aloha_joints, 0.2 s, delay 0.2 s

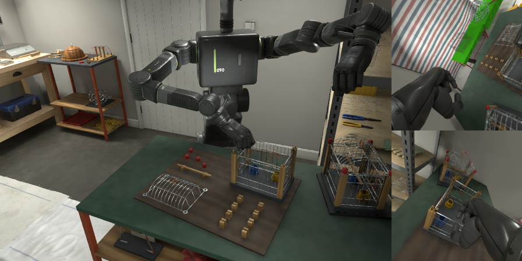R joints 77 36 -91 99 -100 41 -166, 453 -7 148, -12 16 -98, 60 80 6, 4, tips 17 33 106, 18 61 108, 7 43 70, -10 42 60, -21 39 55. L joints 106 11 -60 7 87 -85 -61, 670 233 431, 13 8 -99, -54 84 0, 5, tips 17 -33 106, 18 -61 108, 7 -44 74, -10 -41 66, -22 -39 60. Torso joints 389. Base. Camera 1423 -239 757, -88 5 -47, 8 100 -4
[1.858, 0.185, -1.048, 0.127, 1.521, -1.475, -1.064, 0.05, 0.017, -0.033, 0.106, 0.018, -0.061, 0.108, 0.007, -0.044, 0.074, -0.010, -0.041, 0.066, -0.022, -0.039, 0.060, 1.347, 0.623, -1.591, 1.733, -1.741, 0.721, -2.900, 0.04, 0.017, 0.033, 0.106, 0.018, 0.061, 0.108, 0.007, 0.043, 0.070, -0.010, 0.042, 0.060, -0.021, 0.039, 0.055, 0.389, 0.000, 0.000, 0.000]

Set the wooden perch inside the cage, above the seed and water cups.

[1.858, 0.185, -1.048, 0.127, 1.521, -1.475, -1.064, 0.06, 0.017, -0.033, 0.106, 0.018, -0.061, 0.108, 0.007, -0.044, 0.074, -0.010, -0.040, 0.065, -0.021, -0.039, 0.060, 1.351, 0.626, -1.589, 1.736, -1.736, 0.725, -2.901, 0.04, 0.018, 0.033, 0.106, 0.018, 0.061, 0.108, 0.006, 0.043, 0.074, -0.010, 0.040, 0.066, -0.021, 0.039, 0.059, 0.389, 0.000, 0.000, 0.000]
